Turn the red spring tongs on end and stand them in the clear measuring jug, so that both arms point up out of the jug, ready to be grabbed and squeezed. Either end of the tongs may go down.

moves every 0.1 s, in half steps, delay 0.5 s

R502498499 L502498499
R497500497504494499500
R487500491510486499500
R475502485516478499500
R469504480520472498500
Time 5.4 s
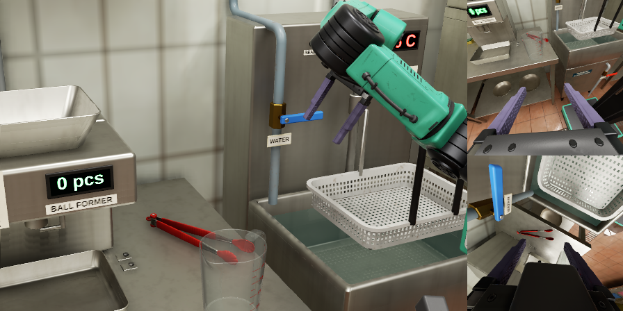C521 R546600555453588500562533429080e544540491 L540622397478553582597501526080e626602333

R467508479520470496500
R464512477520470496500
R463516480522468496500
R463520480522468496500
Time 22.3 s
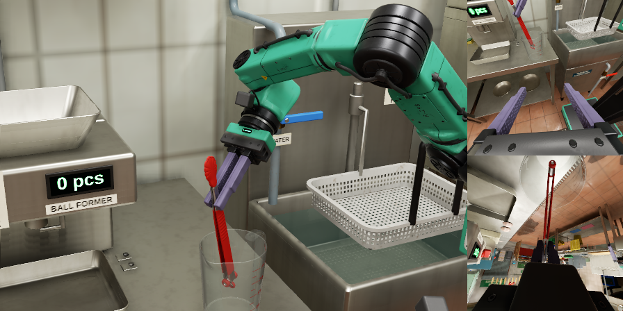C521 R492607473456564437582500443009e553535457 L540622397478553582596500526080e626602333

R502502501
hold
hold
R502498501500500500540
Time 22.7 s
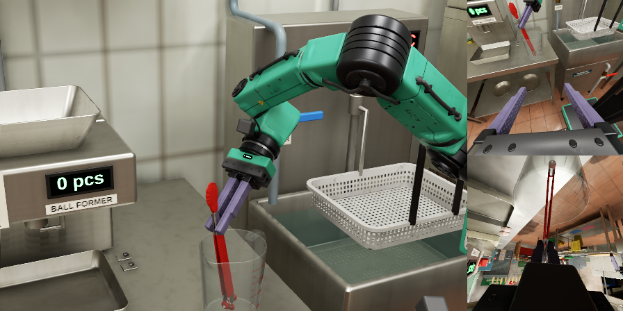C521 R492618474455563436582500443009e548539460 L540622397478553582596500526080e626602333

R502498501500500500540
R502498501500500500540
R502498501500500500540
R502498499500500500530
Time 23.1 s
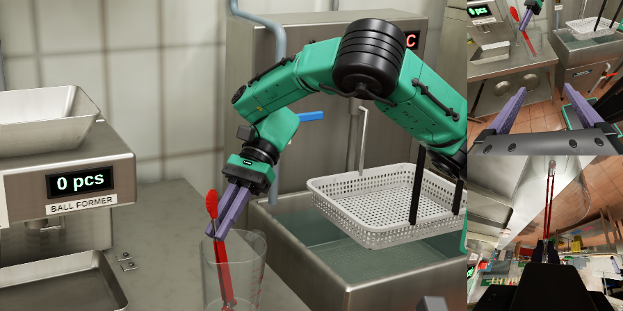C521 R492620474456563437582500443009e547540460 L540622397478553582597500526080e626602333

hold
hold
R502498501
R509490508
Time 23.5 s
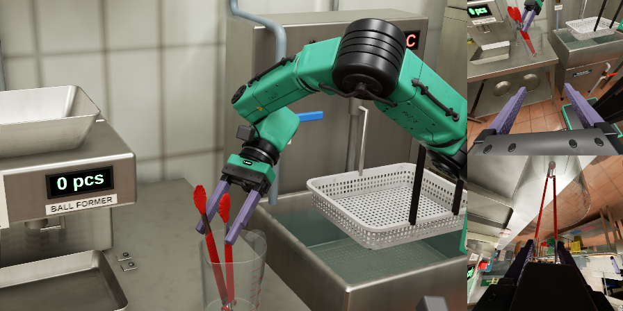C521 R492620474456563437582500443049e547540460 L540622397478553582597500526080e626602333

R517472522
R525456534
R532444545
R537438547
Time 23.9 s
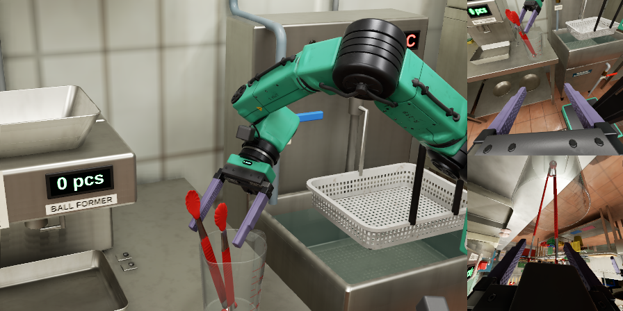C521 R492620474456564437582500443079e547540460 L540622397478553582597500526080e626602333

R537438547
R532440545e518474524
R529444541
R524460530
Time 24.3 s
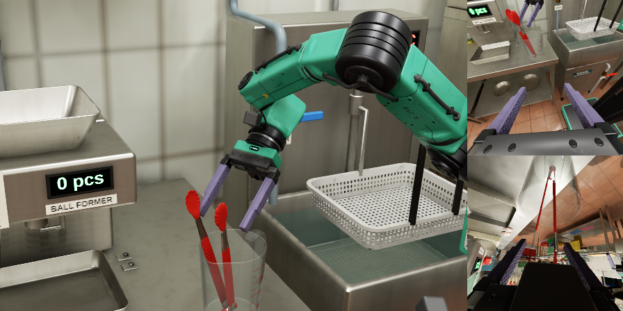C521 R496613479456564437582500442079e548538461 L540622397478553582597500526080e626602333

R513482515
hold
hold
hold
